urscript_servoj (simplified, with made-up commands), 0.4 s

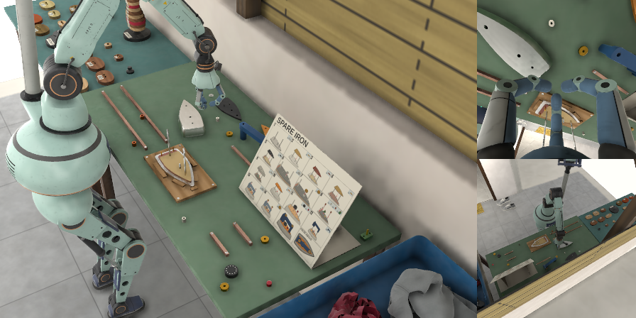R joints 15 22 112 2 38 72, 417 -122 126, -1 -2 -100, 4 -100 2, 17, tips 0 -17 133, 14 8 133, -14 8 133. Torso joints 276. Base. Camera -342 -1620 1246, 40 67 -63, 86 -51 0
servoj([0.2654, 0.3883, 1.9596, 0.0267, 0.6700, 1.2497])
rq_move(225)
set_thumb([0.000, -0.017, 0.133])
set_index([0.014, 0.008, 0.133])
set_middle([-0.014, 0.008, 0.133])
set_torso([0.276])
set_base([0.000, 0.000, 0.0000])

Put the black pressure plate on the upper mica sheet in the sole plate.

servoj([0.1727, 0.4869, 1.8222, 0.0251, 0.7023, 1.1875])
rq_move(228)
set_thumb([0.000, -0.016, 0.132])
set_index([0.013, 0.008, 0.133])
set_middle([-0.014, 0.008, 0.132])
